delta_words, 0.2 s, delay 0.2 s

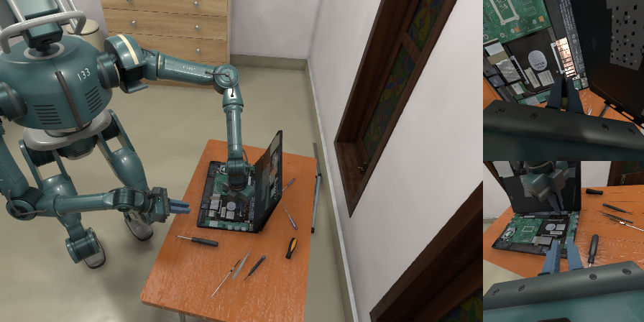R -145 938 689, 85 47 23, 25 1 -97, 14. L 45 995 746, 11 99 -1, 81 -10 -58, 9. Base. Camera 1069, 4 71 70, 100 -5 0

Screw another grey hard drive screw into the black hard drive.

R right 0 L left 1 down 3 away 3 tipaway 6 cw 56 close 9 B500500500
